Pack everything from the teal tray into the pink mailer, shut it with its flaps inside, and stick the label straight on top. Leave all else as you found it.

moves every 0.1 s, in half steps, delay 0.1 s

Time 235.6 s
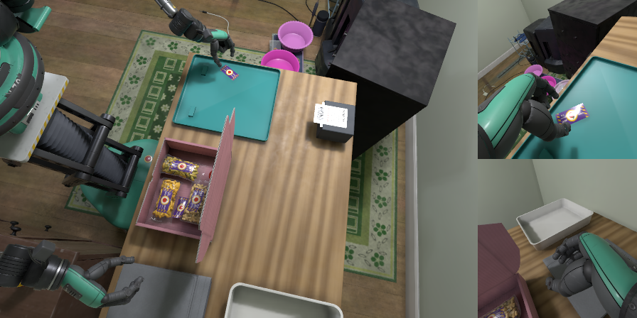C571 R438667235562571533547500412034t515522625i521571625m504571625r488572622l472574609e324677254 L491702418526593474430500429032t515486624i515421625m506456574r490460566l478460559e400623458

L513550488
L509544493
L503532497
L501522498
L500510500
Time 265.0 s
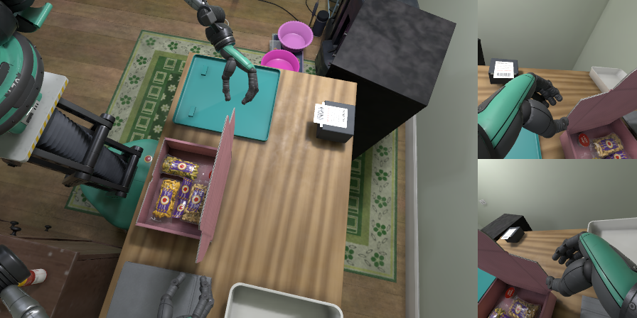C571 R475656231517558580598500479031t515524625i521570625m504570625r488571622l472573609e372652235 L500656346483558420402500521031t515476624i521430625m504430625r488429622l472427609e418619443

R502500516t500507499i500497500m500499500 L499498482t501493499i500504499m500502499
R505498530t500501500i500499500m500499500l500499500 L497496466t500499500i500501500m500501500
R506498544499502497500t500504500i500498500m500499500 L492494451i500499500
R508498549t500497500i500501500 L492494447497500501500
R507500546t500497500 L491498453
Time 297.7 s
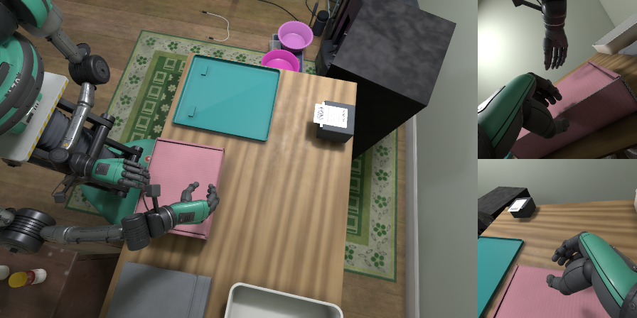C571 R476681288511568573596511476025t515527625i521567625m504567626r488568621l473569609e366675259 L426699295561579489423562514035t515478624i521428625m504428625r488427621l472426609e377685389

R501500498
R501492498 L502494501
R500484496500502500500 L507482503
R500480489498506499500e504498502 L521474511
R501480477498510499500t500503500i500497500m500497500r500498500l500497500 L538472518t500497500i500503500m500502500r500502500l500503500
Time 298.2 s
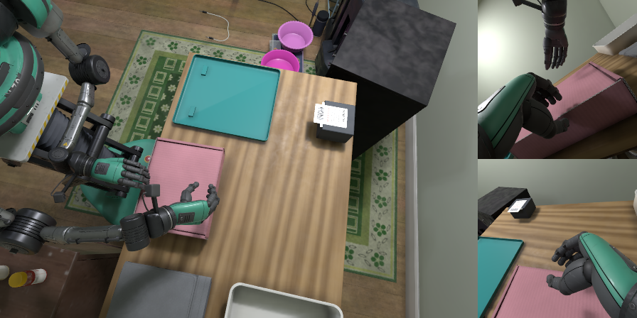C571 R476679287512568573596511475025t515527625i521567625m504567626r488568621l473569609e367674259 L426697295561579489422562514035t515478624i521428625m504428625r488427621l472426609e378685390

R502482464498516499500t500506500i500495500m500494500r500495500l500495500 L560472527t500495500i500505500m500504500r500505500l500505500
R501490451498520499500i500495500l500495500 L576476536
R501500444498524499500t500505500i500494500m500494500r500495500l500495500 L591482542i500501500m500500501r500503500e543490537
R503506439498526499500t500505500i500494500m500494500r500495500l500495500 L597486544t500493498i500504499m500501500e549486539
R503510439496526500500t500505500i500494500m500494500r500495500l500495500 L600490545501500498500t500498500i500501500m499500500
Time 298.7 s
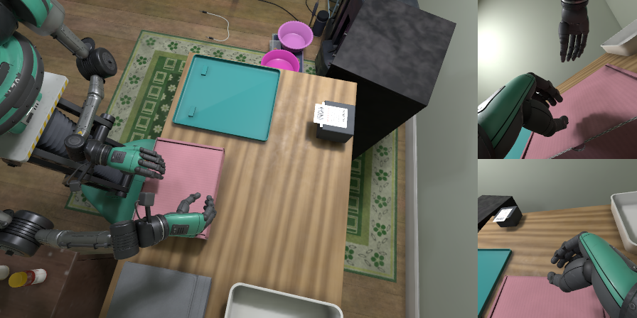C571 R476676276524569569591509459012t515533625i521560626m504560626r488562622l473563609e364675257 L444690303561579489422562514027t515473624i521432625m504431625r488432621l472430609e387683397

R503510439496526500500t500505500i500494500m500494500r500495500l500495500 L600490547t500493498i500504499m500502499
R502510438496526498500t500505500i500494500m500494500r500495500l500495500 L600492547t500503501i500499501m500501500
R502508436496528498500t500505500i500495500r500495500l500495500 L600490547501502498500
R502510438496528498500t500503499i500497499m500498499r500495500l500496500 L600490545e541474532
R503510439496528500500t500508497i500494498m500497498l500497500 L600490545e542472528
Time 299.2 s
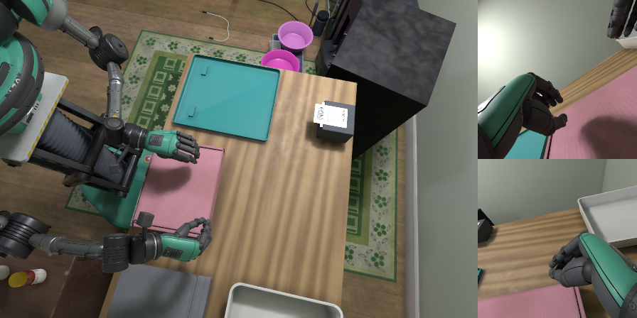C571 R478678260539571559579507439000t515540625i521552626m504551626r488554622l473555609e360676256 L470687315561578489423562515024t515472624i521434626m504433625r488432621l472430609e396678406

R505510440496526500500t501511496i499493497m500497498 L600492545e540472525
R505510440498526499500t501507498i500498499m500499500 L600492547e537474521
R503508439496526498500t501505498 L600488547e536472517
R503510439496528498500i500500499 L600490547499500497500e535472514
R503510439496528500500t501504499 L600490545e535470510
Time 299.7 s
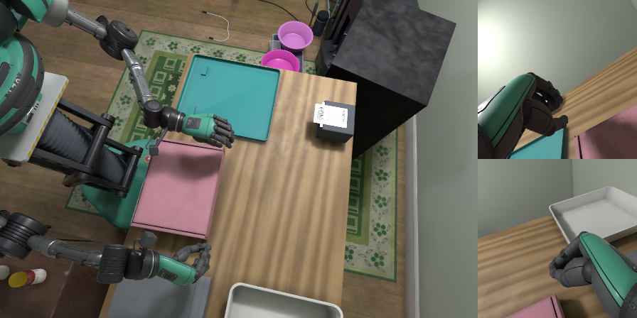C571 R479680242553572545561505421000t514540624i521549625m504550625r488551622l473553609e360676256 L498684327562578488424563515025t515473624i521433626m504433625r488432621l472430609e406671411

R503510439497528501500t501505499 L600490545
R503508439496526498500 L600488547
R503510439496526498500 L600490547
R503510439496528498500t501504499i500501500 L600490547501502498500
R505510441496528500500 L597490544
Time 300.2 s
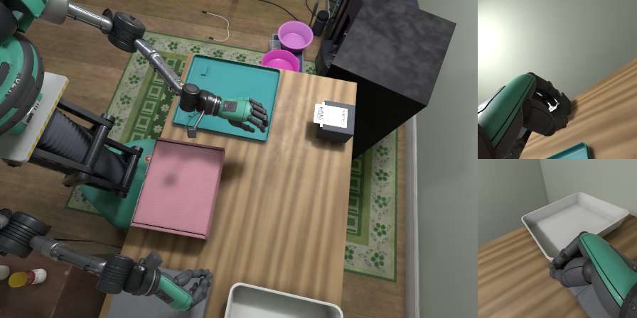C571 R480682226562573529540502409000t514540625i521549625m504550625r488551622l473553609e363675257 L524681339562577488424563515025t515473624i521433626m504433625r488432621l472430609e415663410

R504510448496524500500i501501500 L585492539
R503506456498520499500 L573494534e533464483
R502506468498514499500 L551496523e525470486
R502504479498510499500t500503499i500502500 L533498515
L515500506
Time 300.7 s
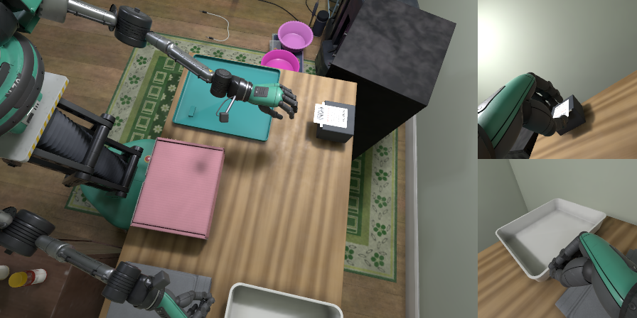C571 R481684215566573518526500404000t514540625i522549625m504550625r488551622l473553609e366674258 L540679346562577487424564515025t515473624i521433626m504433625r488432621l472430609e422655406

R499502497
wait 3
Rt500504499
L501504498
hold
hold
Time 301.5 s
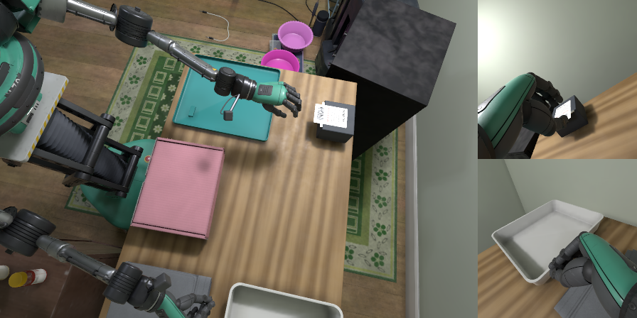C571 R481683215566573517525500403000t514540625i521549625m504550625r488551622l473553609e366674258 L541679347562577487425564515025t515473624i521433626m504433625r488432621l472430609e422654405

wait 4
B500502500
B501511500
B501525500
B502536500
B502537500
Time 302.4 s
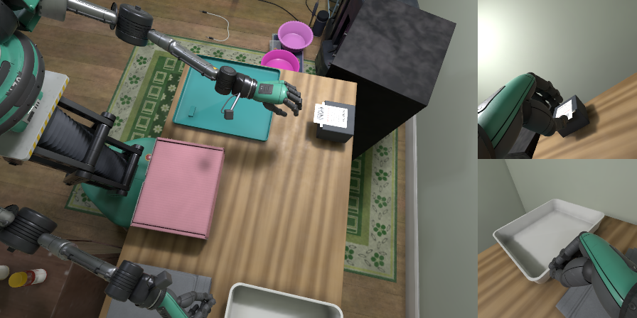C571 R483684221566573517525500403000t514540625i521549625m504550625r488551622l473553609e368674266 L543678353563577488425564516025t515473624i521433626m504433625r488432621l472430609e425654413

B502527500
B501512500
hold
hold
hold
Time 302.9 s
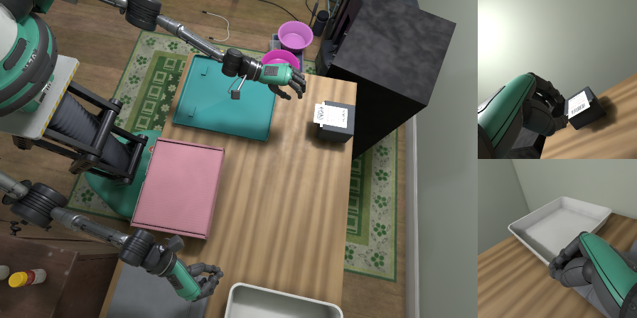C571 R486684228566573517525500403000t514540625i521549625m504550625r488551622l473553609e370674273 L545679360563577487425564516025t515473624i521433626m504433625r488432621l472430609e427654420

hold
hold
hold
hold
hold
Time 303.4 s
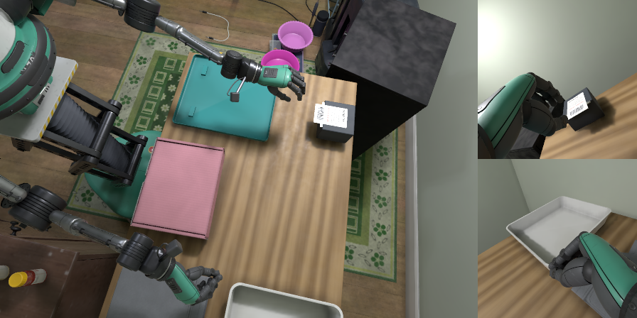C571 R486683230566573517525500403000t514540625i521549625m504550625r488551622l473553609e370674273 L545679362562577487424564515025t515473624i521433626m504433625r488432621l472430609e427654420

hold
hold
hold
hold
hold
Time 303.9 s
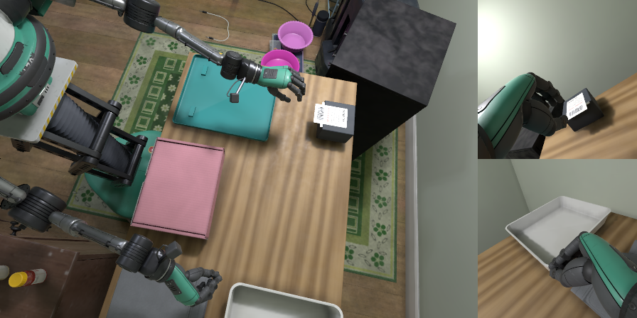C571 R486683229566573517525500403000t514540625i521549625m504550625r488551622l473553609e370674272 L545679361562577487425564515025t515473624i521433626m504433625r488432621l472430609e427654420

hold
R500500500 L500500500
Re503508497 Le504506506
hold
Re506520496 Le506516511
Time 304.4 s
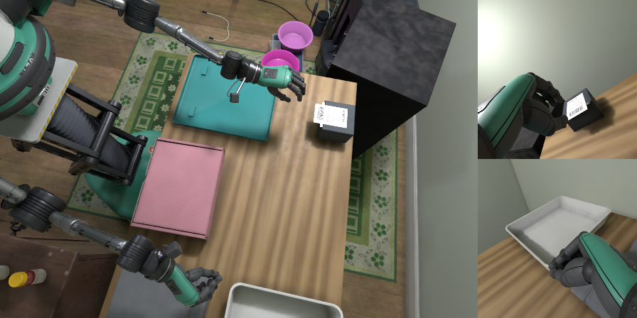C571 R486683229566573517525500403000t514540625i521549625m504550625r488551622l473553609e370676272 L545679361563577487425564515025t515473624i521433626m504433625r488432621l472430609e427656420

R500496500e507522494 L500496500e507518514
Re509530493 Le509526515
Re512528492 Le511524515
Re513532490 Le513524516
Re515534489 Le513528516
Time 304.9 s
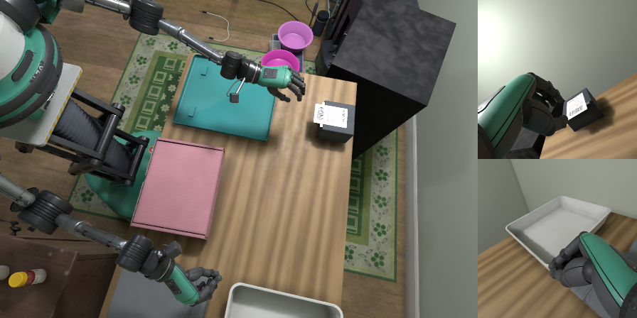C571 R486683229566573517525500403000t514540625i521549625m504550625r488551622l473553609e373682271 L545678361563577487425564515025t515473624i521433626m504433625r488432621l472430609e429661424

Re516536487 Le515530515
Re518536488 Le515532515
R500498500e520538489 Le516534513
Re522538488 Le517534511
Re522538488 L500498500e517534511
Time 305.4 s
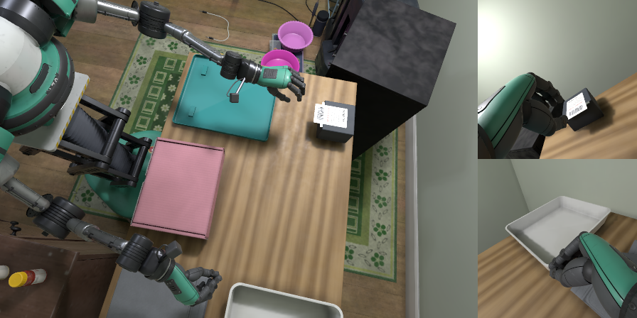C571 R486683229566573517525500403000t514540625i521549625m504550625r488551622l473553609e377692268 L545678361562577487425564515025t515473624i521433626m504433625r488432621l472430609e433670427

Re522538488 Le518532509
R498500499e523536486 L500500500e518532509
R498502499e523536486 Le519532508
Re525536486 L500502500e519534508
Re528534485 Le521534506
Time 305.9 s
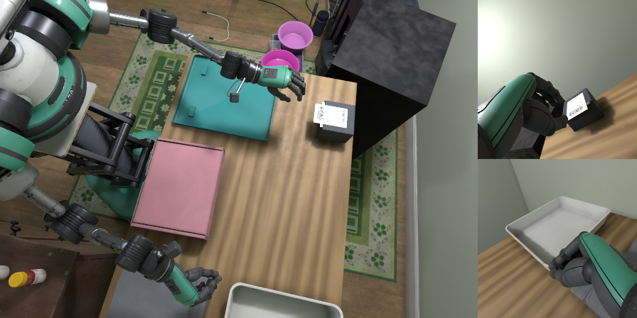C571 R486683229566573517525500403000t514540625i521549625m504550625r488551622l473553609e382702265 L545678361562577487425564516025t515473624i521433626m504433625r488432621l472430609e437679429

Re530534484 Le521534506
R500502500e530534484 L500502500e522534505
Re528530485 Le520530504
Re522524488 L500502500e516526502
R500502500e519516490 L499502502e513520501
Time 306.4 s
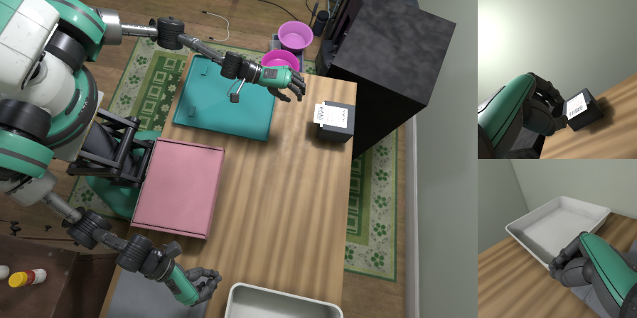C571 R486683229566573517525500403000t514540625i521549625m504550625r488551622l473553609e389710261 L545679361562577487425564516025t515473624i521433626m504433625r488432621l472430609e442687431

Re514514493 Le511514500
L500506500
Ri500501500e508506497 Le507506499
hold
hold
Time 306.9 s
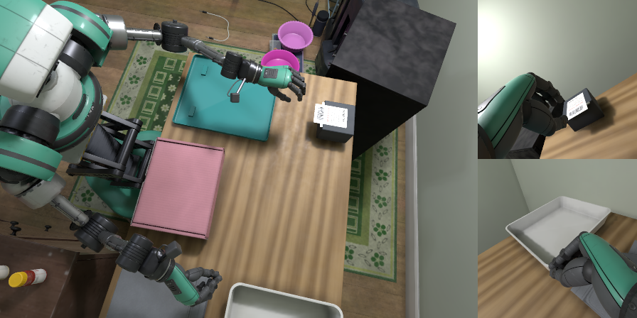C571 R486683229566573517525500403000t514540625i521549625m504550625r488551622l473553609e392712260 L545678361563577487425564516025t515473624i521433626m504433625r488432621l472430609e444690431

R500502500
hold
hold
hold
L500504500
hold
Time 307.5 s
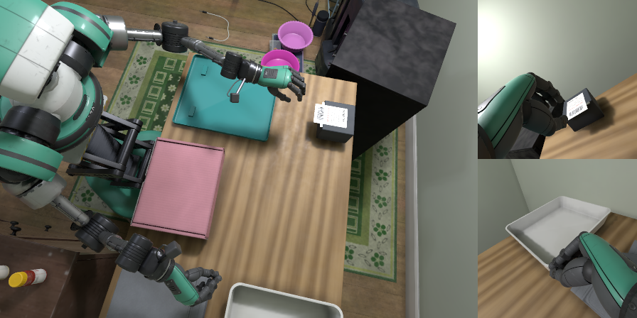C571 R486683229566573517525500403000t514540625i521549625m504550625r488551622l473553609e391712260 L545679361562577487425564516025t515473624i521433626m504433625r488432621l472430609e444690431

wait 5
L503512503
L507522503
L516538504500498500500
L524548504
L538560503
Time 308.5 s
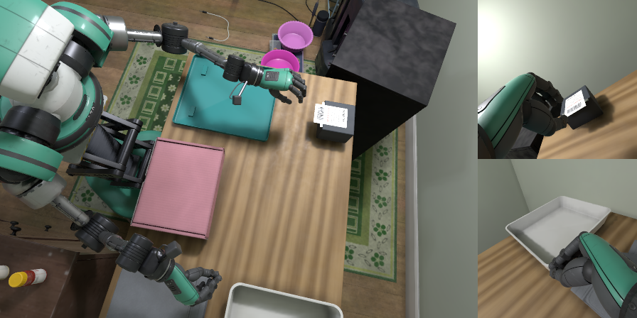C571 R486683229566573517525500403000t514540625i521549625m504550625r488551622l473553609e391712260 L548685362563577488424564515025t515473624i521433626m504433625r488432621l472430609e443692430

L549562503
L551554497
L547540496
L537526494
L526516495
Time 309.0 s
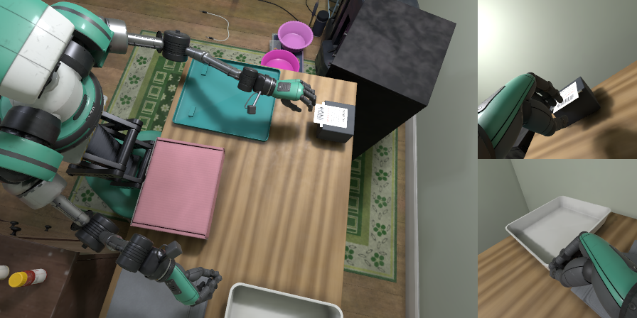C571 R486683229566573517525500403000t514540625i521549625m504550625r488551622l473553609e391712260 L561697361562577488424564515025t515473624i521433626m504433625r488432621l472430609e445693422

L514506497
L504504500
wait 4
L499502502
hold
hold
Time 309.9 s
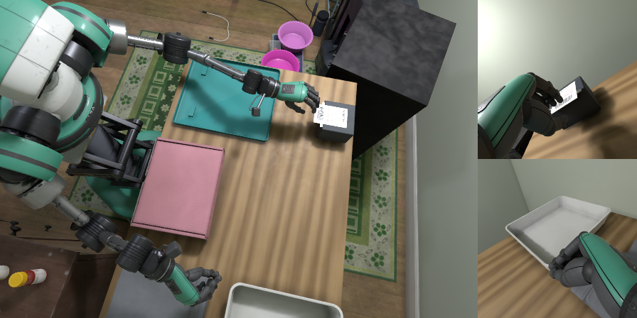C571 R486683229566573517525500403000t514540625i521549625m504550625r488551622l473553609e391712260 L562697361563577488424564515025t515473624i521433626m504433625r488432621l472430609e445693420

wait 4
Rt500503498
Ri501502500
Rt501504498
Ri500501500 L502502501t500499500i500501499m500501500r500501500l500501500
L509504499501500498500
L519506497501498498500m500501500
L526506495
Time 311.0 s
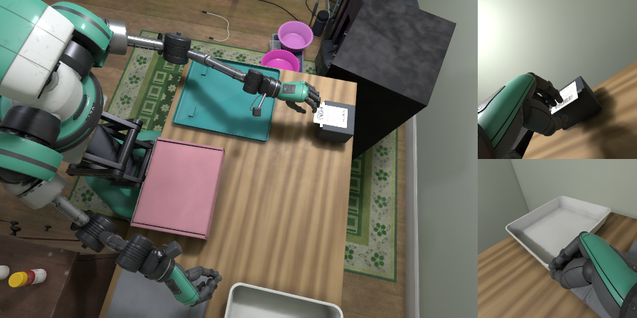C571 R486683229566573517525500403000t514540624i521549625m504550625r488551622l473553609e391712260 L564698361563577488425564515023t515472624i521434625m504434625r488433621l472431609e446692419

L528504494
L526502495
L519502497t500496500i500503500m500504500r500504500l500505500
L512502498
L506502500t500496500i500503500m500505500r500505500l500505500
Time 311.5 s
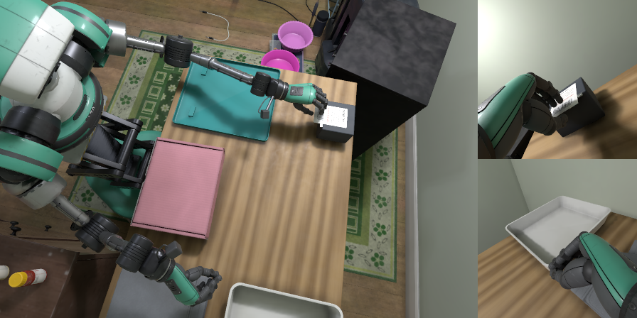C571 R486683229566573517525500403000t514540624i521549625m504550625r488551622l473553609e391712260 L569698360563577488425564515017t515469624i521437625m504437625r488437621l472436609e448689413

L502500501499500497500t500496500i500503500m500505500r500505500l500505500
L500500500t500496500i500503500m500505500r500505500l500505500
Rt500504499i501502500 Lt500496500i500503500m500505500r500505500l501506500
Lt500496500i500503500m500505500r500505500l501506500
Lt499496500i500503500m500505500r500505500l500506500
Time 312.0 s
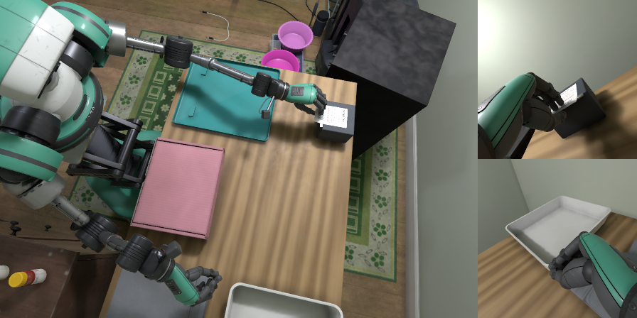C571 R486683229566573517525500403000t514540624i522549625m504550625r488551622l473553609e391712260 L570698360564576488425565514007t515464625i521441625m504444626r488444622l473443609e448689413

Ri500502500 Lt499500500i500504501m499500500r500505500
Ri500502500 Lm500500499
Ri500502500 Li500505500
L498500499t500496499i500502499m500502499r500502500l500501500
L497494501t501491497i500503498m500503499r500502500
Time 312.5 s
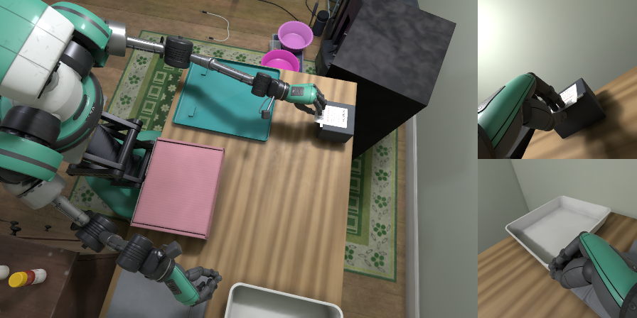C571 R486684229566573517525500403000t514540624i522549625m504550625r488551622l473553609e391712260 L570698360564576488425565514005t515465625i521445626m504444625r488449622l472447609e448689413

L493484501t502487496i500505498m500503499
L487474501t502487496m500504499r500503499
L477458504t501490497i500506498r501504498e502490527
L469444507t501493498i499507498m500503499e502486533
L460430507t500495498i499507497r500501500e499486539
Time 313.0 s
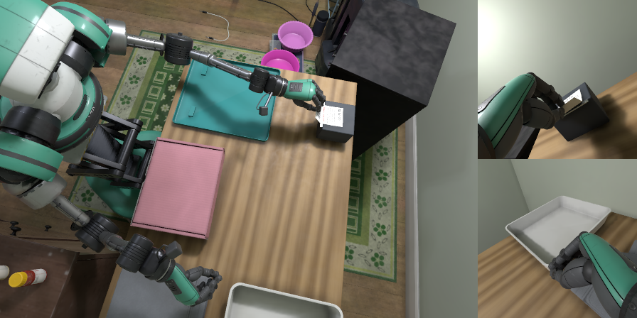C571 R486683229566573517525500403000t514540624i522549625m504550625r488551622l473553609e391712260 L566690360564576488425565514000t515458623i521446625m504446625r488452621l472448609e448688418

L449424509m501503498e497488540
L442432509t501494498m501504498l501501500e496490542
L442442511t501493498i500505498r500501500
L451464508
L465478507
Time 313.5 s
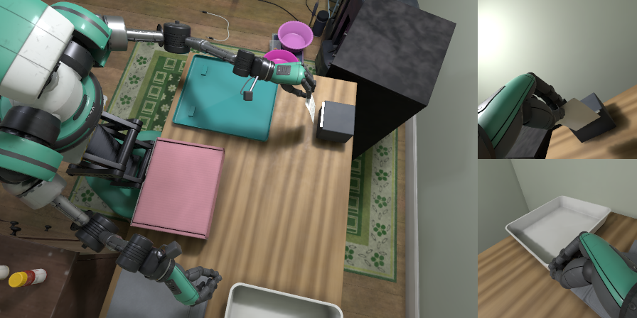C571 R486683229566573517525500403000t514540624i522549625m504550625r488551622l473553609e391713260 L552673363564576488426565514000t515458623i521447625m504447625r488452621l473449609e446686428

L481494505
hold
hold
L500502500
hold
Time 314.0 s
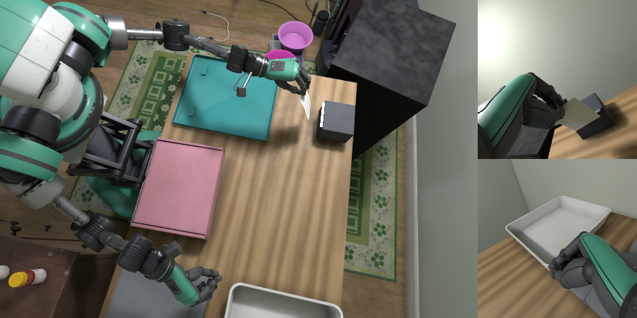C571 R486684229566573517525500403000t514540624i522549625m504550625r488551622l473553609e391712260 L550672363564576488425565514000t515458623i521447625m504447625r488452621l473449609e446686429

L500502500
R500504500 L500504500499498502500
Re492492503 Le497490497
Re487486505 L500504500500500500500e492484499
Re484480508 Le487476499
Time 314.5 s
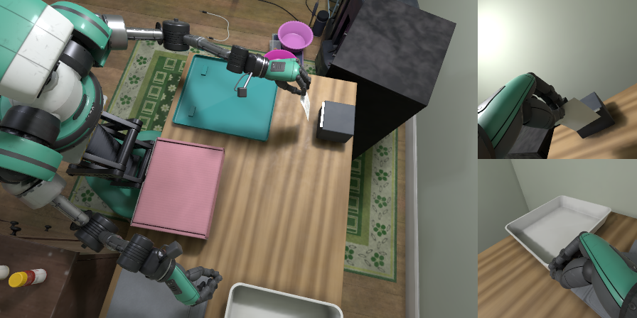C571 R486683229566573517525500403000t514540624i522549625m504550625r488551622l473553609e390711260 L550672363564576488425565514000t515458623i521447625m504447625r488452621l473449609e445685429

R497508501e480480511 Le486478498
Re478474512 Le484472496
Re476470512 Le483470495
Re475466514 Le483466495
Re475464514 L498506499e481464494
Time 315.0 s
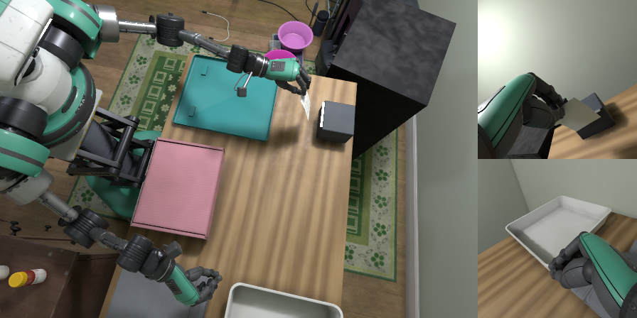C571 R486684229566573517525500403000t514540624i522549625m504550625r488551622l473553609e384705264 L550673363564576488425565514000t515458623i521447625m504447625r488452621l473449609e441678428

Re475462514 Le481462494
Re475462514 Lt500494498m500505498e481464492
Re478462512 Le482464491
R500504500e479460513 L498504499e484464491
R500502500e480460511 Le484462491
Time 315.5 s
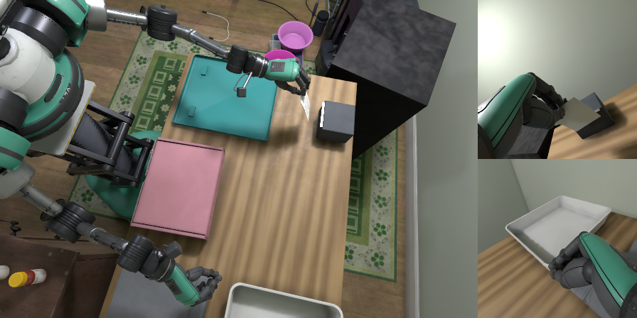C571 R486684229566573517525500403000t514540624i522549625m504550625r488551622l473553609e378695267 L550673363564576488425565514000t515458623i521447625m504447625r488452621l473449609e436669426

Re482460512 L500502500e485464489
Re483462510 L500500500e486466488
R500502500e485466509 Le487470488
R500502500e489470506 Le490474492
R500500500e491476505 Le492478493
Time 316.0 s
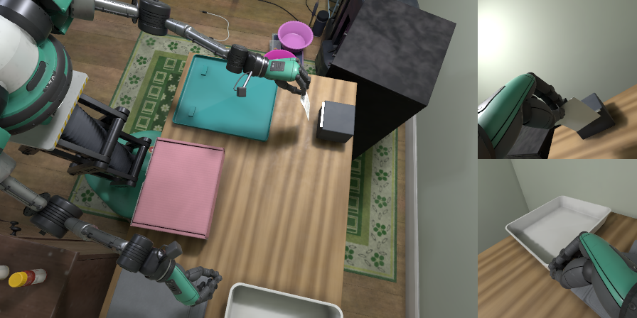C571 R486684229566573517525500403000t514540624i522549625m504550625r488551622l473553609e374686270 L550673363564576488425565514000t515458623i521447625m504448625r488452621l473449609e433661424

Re494480504 L500500500e493482495
Le495486496
R500500500
hold
hold
